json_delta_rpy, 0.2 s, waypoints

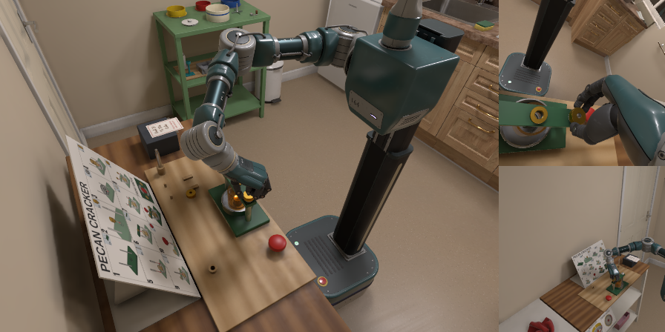R 490 66 137, 1 1 -100, -94 34 -1, 22, tips 15 25 124, 24 62 125, 6 63 124, -10 43 56, -22 42 51. Base. Camera 728 528 746, -32 -64 -70, -90 44 2

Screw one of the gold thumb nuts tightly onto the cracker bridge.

{"arm": {"position": {"x": 0.1, "y": 0.2, "z": 0.3}, "rotation": {"roll": 0.3, "pitch": 0.1, "yaw": -27.0}, "grip": 0.08, "thumb": {"thumb_x": 1.7, "thumb_y": 12.2, "thumb_z": -2.8}, "index": {"index_x": -1.0, "index_y": -4.7, "index_z": -1.5}, "middle": {"middle_x": -0.3, "middle_y": -4.9, "middle_z": -1.9}, "ring": {"ring_x": -0.2, "ring_y": -0.2, "ring_z": -0.1}, "little": {"little_x": 0.7, "little_y": -0.8, "little_z": 0.7}}, "base": {"forward": -0.1, "left": -0.1, "turn_left": 0.0}}
